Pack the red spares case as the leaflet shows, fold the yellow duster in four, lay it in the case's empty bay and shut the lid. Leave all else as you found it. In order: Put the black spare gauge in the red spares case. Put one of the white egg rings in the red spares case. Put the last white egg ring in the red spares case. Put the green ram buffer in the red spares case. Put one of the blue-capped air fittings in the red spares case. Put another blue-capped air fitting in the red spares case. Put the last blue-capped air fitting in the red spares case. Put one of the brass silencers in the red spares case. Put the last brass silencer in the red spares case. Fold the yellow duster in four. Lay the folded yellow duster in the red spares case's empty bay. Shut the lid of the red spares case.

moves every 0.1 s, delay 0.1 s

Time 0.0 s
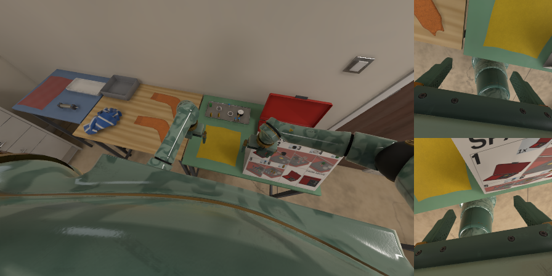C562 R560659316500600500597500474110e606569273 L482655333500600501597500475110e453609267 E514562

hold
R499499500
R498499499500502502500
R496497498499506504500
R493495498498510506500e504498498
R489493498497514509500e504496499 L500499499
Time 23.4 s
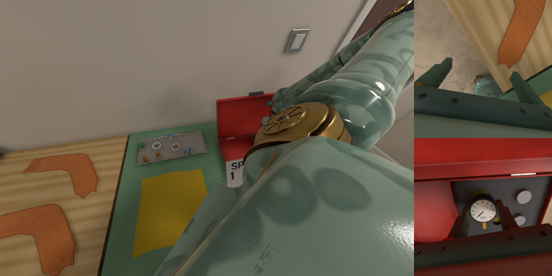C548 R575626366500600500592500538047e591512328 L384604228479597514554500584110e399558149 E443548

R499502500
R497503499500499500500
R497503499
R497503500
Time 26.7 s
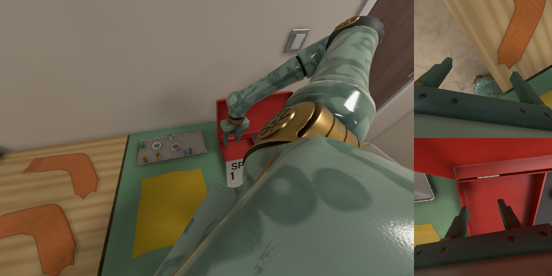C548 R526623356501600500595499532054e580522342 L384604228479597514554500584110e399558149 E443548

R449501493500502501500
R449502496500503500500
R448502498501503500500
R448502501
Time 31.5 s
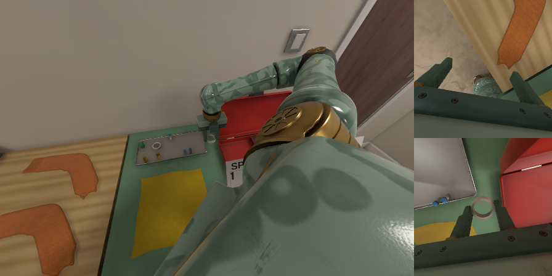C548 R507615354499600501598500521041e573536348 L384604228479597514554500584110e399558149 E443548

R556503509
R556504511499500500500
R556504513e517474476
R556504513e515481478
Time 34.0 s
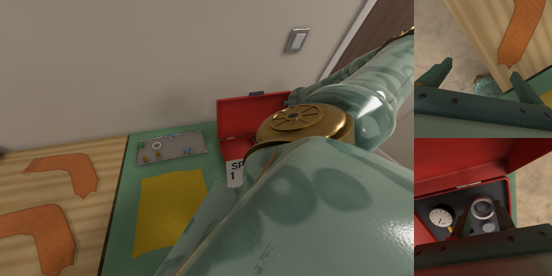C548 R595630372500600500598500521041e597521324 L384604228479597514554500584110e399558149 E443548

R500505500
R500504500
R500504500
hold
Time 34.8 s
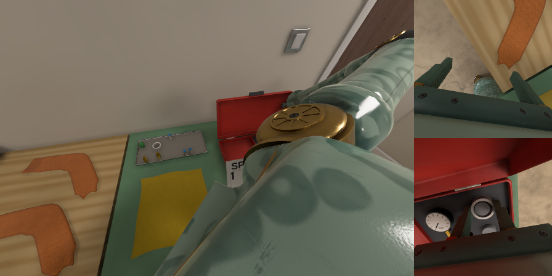C548 R595633372500600500598500521041e597522325 L384604228479597514554500584110e399558149 E443548

hold
hold
R500492500
R500479500
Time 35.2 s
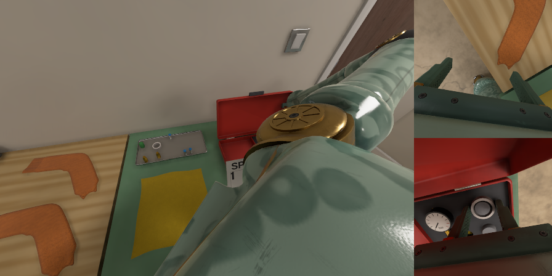C548 R595632372500600500598500522047e597522325 L384604228479597514554500584110e399558149 E443548

R491472498
R476476494
R461485491500500500504
R453494490e491488507
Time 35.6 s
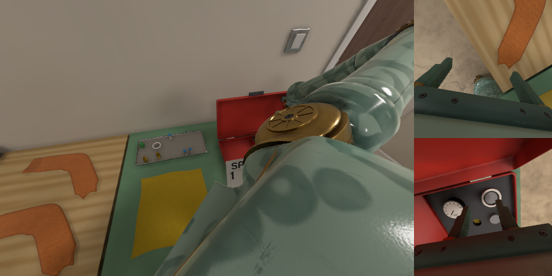C548 R588623371500600500598500521049e597515322 L384604228478597514554500584110e399558149 E443548

R450500489e490494511
R448501489e488497514
R448501488e487499515
R447501488e488503516
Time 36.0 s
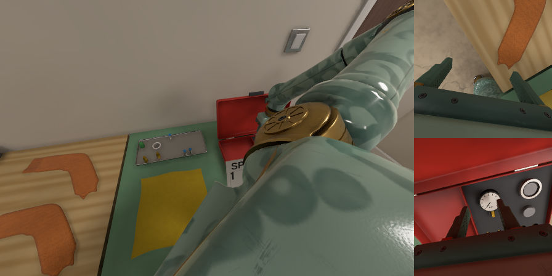C548 R567622366500600500598500521051e592511326 L384604228478597514554500584110e399558149 E443548

R448501488e488507517
R449501489e488511518
R448501488e488516519
R448500489e488521519
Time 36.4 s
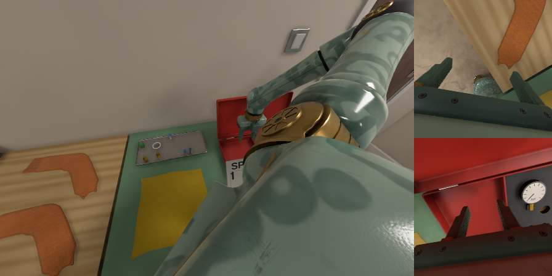C548 R544623361500600500598500522051e587514334 L384604228478597514554500584110e399558149 E443548

R449500489500501500505
R448501489
R448501490500500500497
R449501491
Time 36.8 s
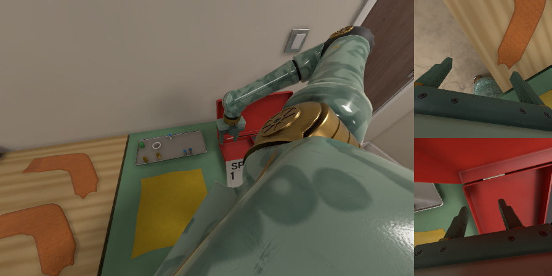C548 R522623357500600500598500521056e581525342 L384604228479597514554500584110e399558149 E443548

R448501493
R448501496
R448501499
R447501501
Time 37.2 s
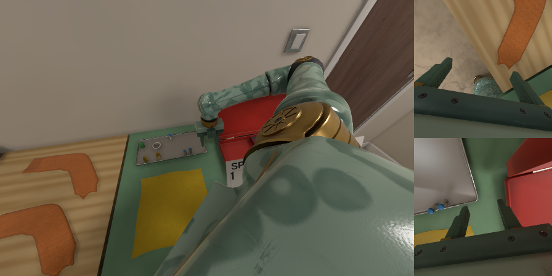C548 R500623354500600499598500521053e570542350 L384604228478597514554500584110e399558149 E443548

R447501504
R448501506
R447501507501500501500e451523505
R448501507e451518502
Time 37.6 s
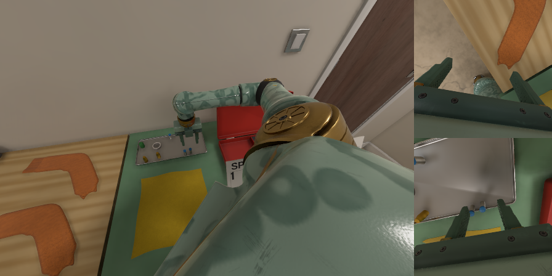C548 R477624356500600499598500521053e552559354 L384604228478597514554500584110e399558149 E443548

R448500507
R448501507
R447501508
R448501508
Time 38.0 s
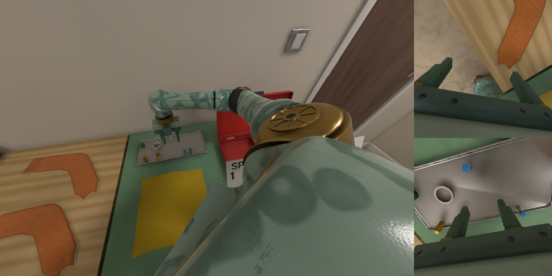C548 R455624359500600499598500521053e530565354 L384604228478597514554500584110e399558149 E443548

R454501507
R463501506
R476501504
hold
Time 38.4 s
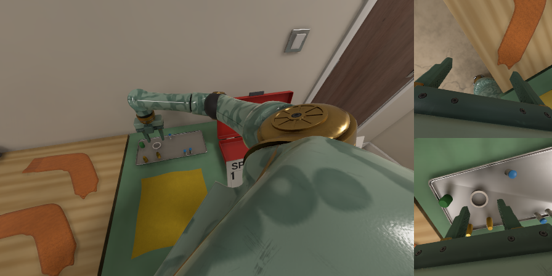C548 R437625361500600499598500521053e510567349 L384604228479597514554500584110e399558149 E443548

R499500502
hold
hold
hold
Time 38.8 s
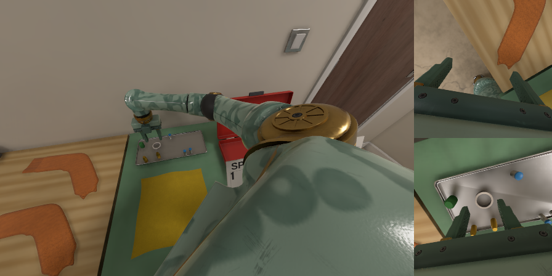C548 R436625362500600500598500521053e507567348 L384604228479597514554500584110e399558149 E443548

R502507499
R502515498
R502521498
R501522499
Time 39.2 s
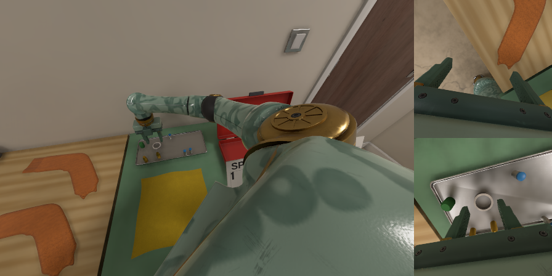C548 R436629361500600500598500521053e507569347 L384604228479597514554500584110e399558149 E443548

R501519499501500500500
R501513499
R500506500
hold
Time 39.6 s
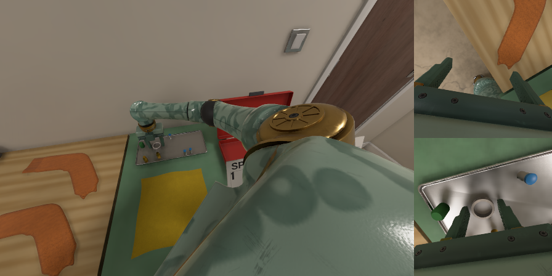C548 R436636361500600500598500521053e507572345 L384604228479597514554500584110e399558149 E443548

hold
R501500500500500500460
R501500500500500500460
R500499500500500500460
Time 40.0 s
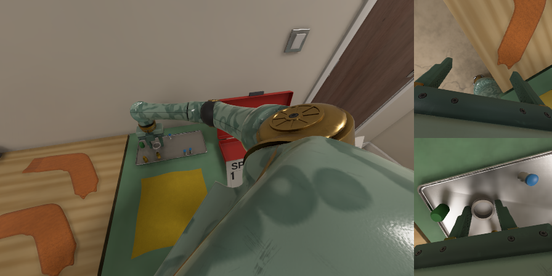C548 R436637361500600500598500521042e506572345 L384604228479597514554500584110e399558149 E443548

R500499500500500500490
R500499499500500500490
R501500499500500500490
hold
R500499500
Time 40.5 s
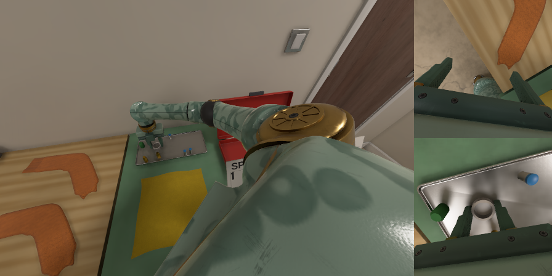C548 R436636361500600500598500521041e506572345 L384604228479597514554500584110e399558149 E443548

R500499500
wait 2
R500486500
R502471500
R510463499
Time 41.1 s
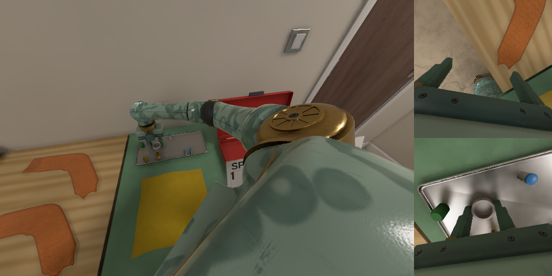C548 R436635361500600500598500521041e507571345 L384604228479597514554500584110e399558149 E443548

R520465497
R534475495
R547486493
R555493492
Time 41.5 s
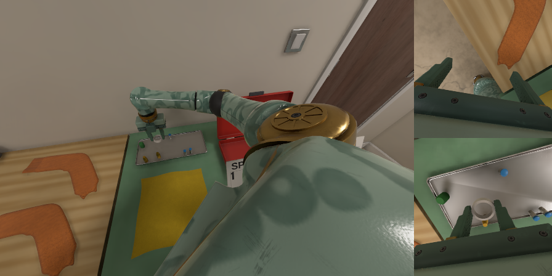C548 R444621360499600501598500521041e516566351 L384604228479597514554500584110e399558149 E443548

R555493492
R554493492
R554493492
R555493492
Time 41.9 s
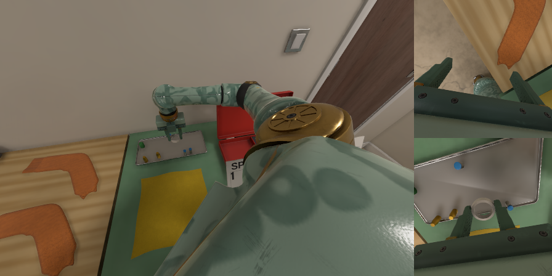C548 R466618357499600501598500521041e539561355 L384604228479597514554500584110e399558149 E443548

R555493492
R555494492
R554495493
R555496495
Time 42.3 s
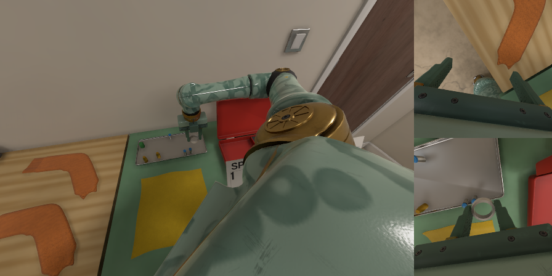C548 R488615354499600501598500521041e560549353 L384604228479597514554500584110e399558149 E443548

R556498497
R555500499
R555501500499500500500
R555503501
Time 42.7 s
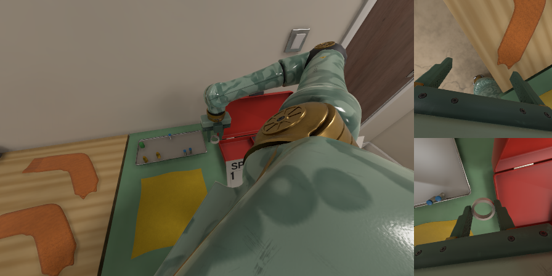C548 R511614353500600501598500521041e577531345 L384604228479597514554500584110e399558149 E443548

R554504502
R553504503e519474473
R553504504e518479473
R554504503e516482474
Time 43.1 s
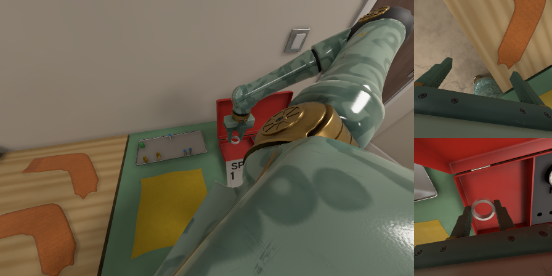C548 R534616354500600501598500521041e587515334 L384604228479597514554500584110e399558149 E443548

R554504503e513485477
R554504503e512489478
R554505503e511493479
R553504503e511497480
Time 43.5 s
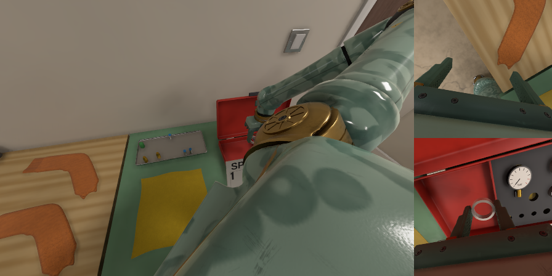C548 R557618356500600501598500521041e593509324 L384604228479597514554500584110e399558149 E443548

R552504503e512500481
R554504503e512504482
R553505503e512508483
R551507503e512512485
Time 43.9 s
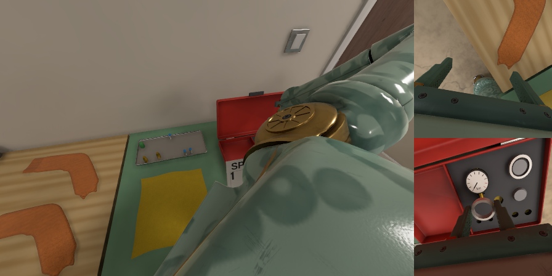C548 R579620357500600500598500521041e598509315 L384604228479597514554500584110e399558149 E443548

R545510503e511516490
R528515502
R512518501
R502513501
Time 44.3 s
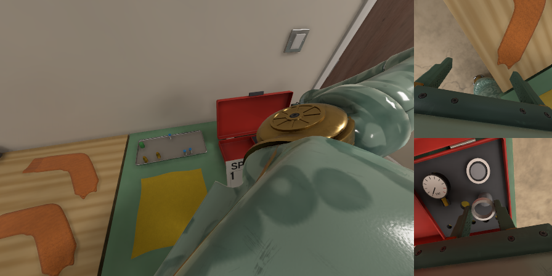C548 R597625358499600500598500521041e603515311 L384604228478597514554500584110e399558149 E443548

hold
hold
R500499499
hold
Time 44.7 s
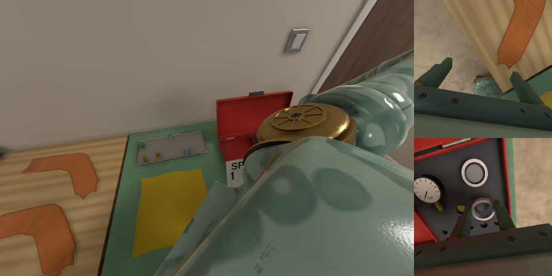C548 R598628358500600501598500521041e603517312 L384604228479597514554500584110e399558149 E443548

R500502500
R500504501
R499505501
R499505500
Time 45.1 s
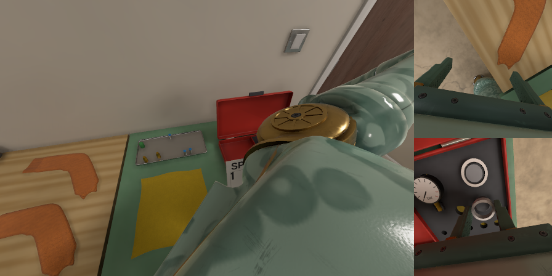C548 R598629358500600501598500521041e603518313 L384604228479597514554500584110e399558149 E443548

R500505499
R501505500
R500505500
R500505500
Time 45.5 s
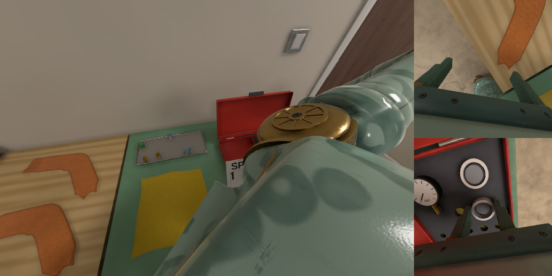C548 R598632358500600501598500521041e603519314 L384604228479597514554500584110e399558149 E443548

R500503500
hold
hold
R500500500499500500515
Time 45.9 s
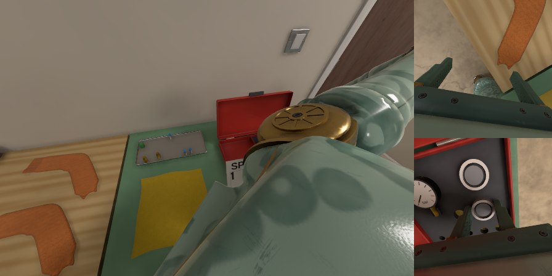C548 R597633358500600501598500521041e602520315 L384604228479597514554500584110e399558149 E443548

R500500500499500500506
hold
hold
R500497499
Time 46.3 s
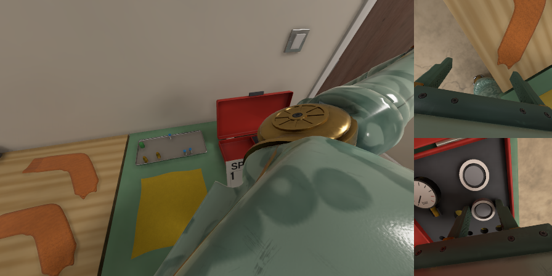C548 R597633358500600500598500521047e602520315 L384604228479597514554500584110e399558149 E443548

R500485499
R497473500
R482473499500500500503
R464480497500500500497e493482502
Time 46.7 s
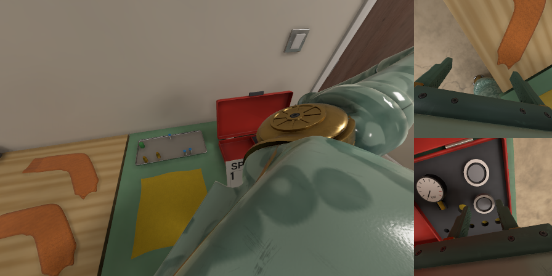C548 R596626358500600500598500521050e602516313 L384604228478597514554500584110e399558149 E443548

R452490497
R447497497
R445501496
R444501496500500501497e486502522
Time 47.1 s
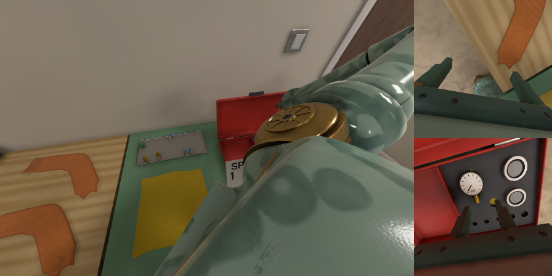C548 R576622357501600500598499521044e598510317 L384604228478597514554500584110e399558149 E443548

R444501496500500501507e488508522
R445501496e488512523
R445501496e487515524
R445501496500500500497e486519525
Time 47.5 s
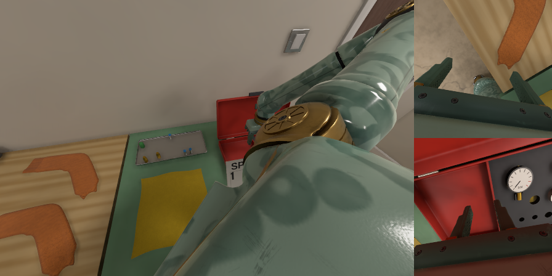C548 R552622355500600500598500521041e592512327 L384604228478597514554500584110e399558149 E443548

R445500496500500500507
R445500496
R445501497
R445501497500500501497
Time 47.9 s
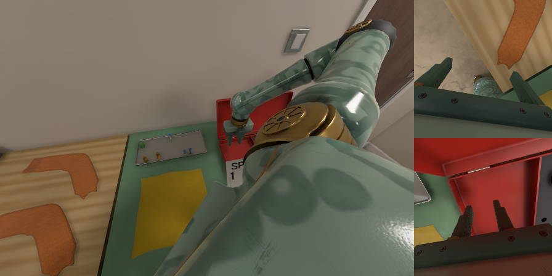C548 R529623354500600500598500521038e585521338 L384604228478597514554500584110e399558149 E443548

R445501498500500501507
R445501499
R444501500
R445500502
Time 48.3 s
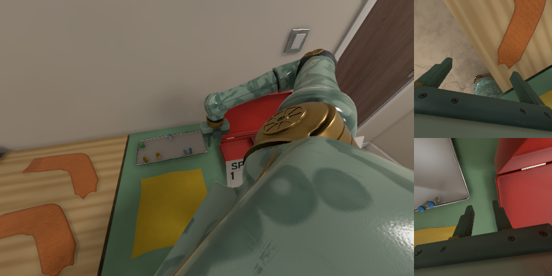C548 R505623353500600499598500521035e574537348 L384604228478597514554500584110e399558149 E443548

R445500503
R445501504500500500503e453531511
R445501506
R445500507501500500496
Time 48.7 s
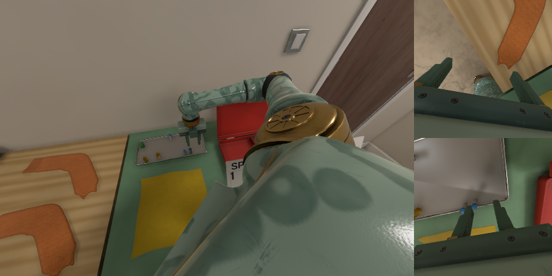C548 R482623355500600499598500521038e555554354 L384604228478597514554500584110e399558149 E443548

R445501506
R446501506
R446500506
R445500507
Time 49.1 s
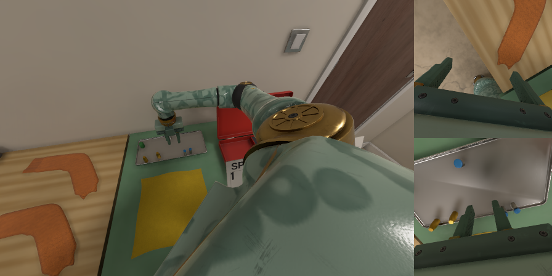C548 R458624357501600499598500521034e533562355 L384604228478597514554500584110e399558149 E443548

R445501507
R445501507
R445501507
R447501507
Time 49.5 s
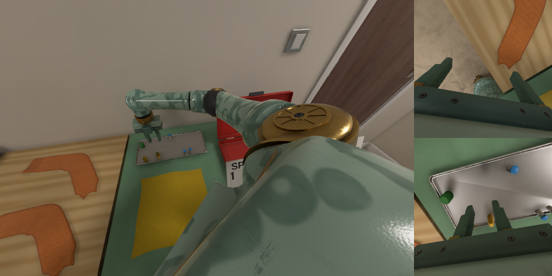C548 R435624360501600498598499521034e509565349 L384604228478597514554500584110e399558149 E443548

R454501506
R466500505
R482500504
hold
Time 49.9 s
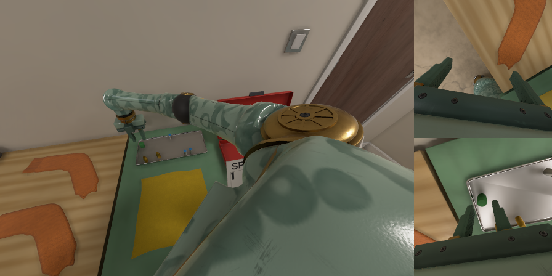C548 R418624361501600498598499521034e486562337 L384604228479597514554500584110e399558149 E443548

hold
R501500502
hold
R501501500
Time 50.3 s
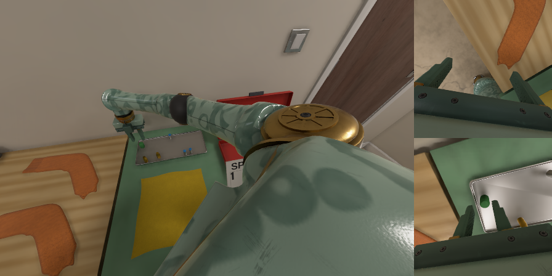C548 R417624362500600499598500521034e484561336 L384604228479597514554500584110e399558149 E443548

R503509499501500501500
R504517498
R503519498
R501516499
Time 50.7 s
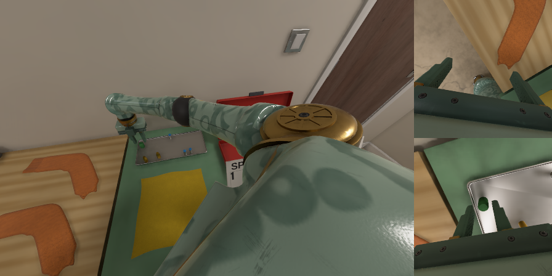C548 R418629361500600500598500521034e485563336 L384604228479597514554500584110e399558149 E443548

R500509499
hold
R501500500
R501500500500500500466
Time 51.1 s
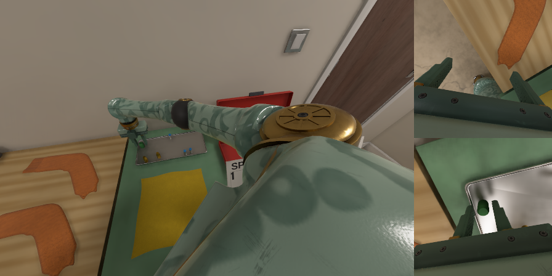C548 R418633361499600500598501521034e485565335 L384604228479597514554500584110e399558149 E443548

hold
hold
hold
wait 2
R500484500
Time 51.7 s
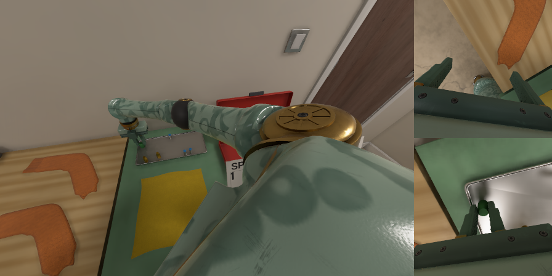C548 R418633361500600500598501521021e485565335 L384604228479597514554500584110e399558149 E443548

R502470500
R512463499
R525468497
R540480496500499499500
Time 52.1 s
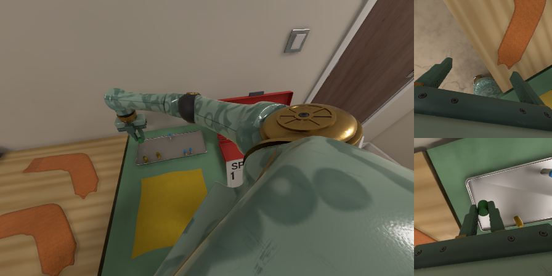C548 R421621361499600501598501521021e490563340 L384604228479597514554500584110e399558149 E443548

R552493495499499499500
R558500493499499499500
R558500493499499499500
R557500493
